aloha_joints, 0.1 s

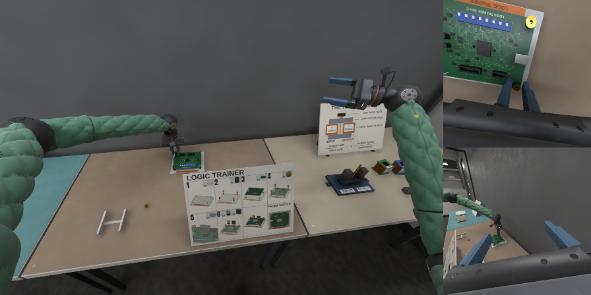R joints 26 42 2 105 -71 63 -57, 793 -370 477, 46 89 -7, 87 -43 23, 110. L joints 78 40 -104 77 -94 67 -136, 888 299 41, 0 0 -100, -8 100 0, 22. Torso joints 801. Base. Camera 149 2 766, 74 3 -68, 4 -100 0
[1.369, 0.693, -1.816, 1.339, -1.646, 1.166, -2.378, 0.20, 0.459, 0.740, 0.026, 1.839, -1.236, 1.098, -0.998, 1.00, 0.801, 0.000, 0.000, 0.000]

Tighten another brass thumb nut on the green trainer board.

[1.360, 0.693, -1.802, 1.338, -1.654, 1.173, -1.986, 0.27, 0.459, 0.740, 0.026, 1.838, -1.236, 1.098, -0.999, 1.00, 0.801, 0.000, 0.000, 0.000]
